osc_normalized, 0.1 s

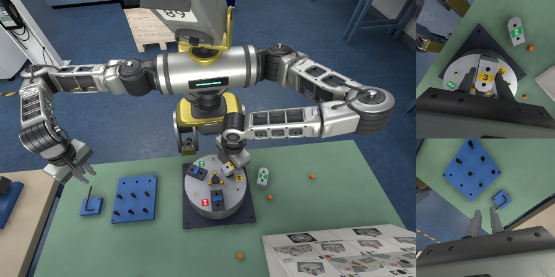R 289 -401 182, 0 0 -100, 86 -52 0, 20. L 275 50 126, -1 0 -100, 87 50 -1, 42. Base. Camera 610 -21 757, -59 0 -81, 9 99 -6

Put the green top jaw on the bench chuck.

[0.000, 0.000, 0.000, 0.000, 0.000, 0.000, 0.64, 0.000, -0.001, 0.015, 0.000, 0.000, 0.000, 0.09, 0.000, 0.000, 0.000]
